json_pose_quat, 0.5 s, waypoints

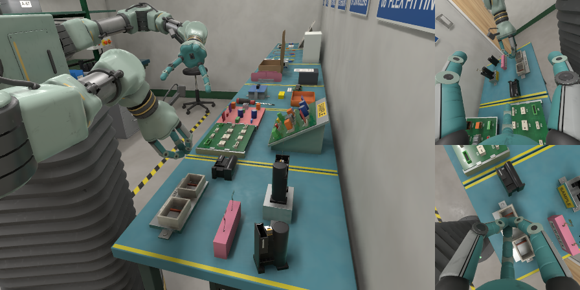R 444 -124 134, 37 35 -86, 28 -92 -26, 0, tips 0 -6 147, 6 5 147, -7 5 147. L 466 109 272, -10 -93 -35, -98 15 -13, 142, tips 0 82 147, 71 -41 147, -71 -41 147. Camera 515 -701 438, 2 89 -46, 100 -6 -5
{"right": {"position": [0.444, -0.124, 0.134], "rotation": [0.159, -0.958, -0.112, -0.210], "gripper": 0.000, "thumb": [0.000, -0.006, 0.147], "index": [0.006, 0.005, 0.147], "middle": [-0.007, 0.005, 0.147]}, "left": {"position": [0.466, 0.109, 0.272], "rotation": [0.396, 0.505, -0.649, 0.409], "gripper": 0.142, "thumb": [0.000, 0.082, 0.147], "index": [0.071, -0.041, 0.147], "middle": [-0.071, -0.041, 0.147]}}

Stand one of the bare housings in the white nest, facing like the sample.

{"right": {"position": [0.443, -0.124, 0.164], "gripper": 0.057, "thumb": [0.000, -0.036, 0.147], "index": [0.034, 0.021, 0.147], "middle": [-0.033, 0.019, 0.146]}, "left": {"position": [0.507, 0.077, 0.234], "rotation": [0.350, 0.445, -0.734, 0.375], "gripper": 0.113, "thumb": [0.000, 0.065, 0.147], "index": [0.054, -0.031, 0.147], "middle": [-0.054, -0.031, 0.147]}}
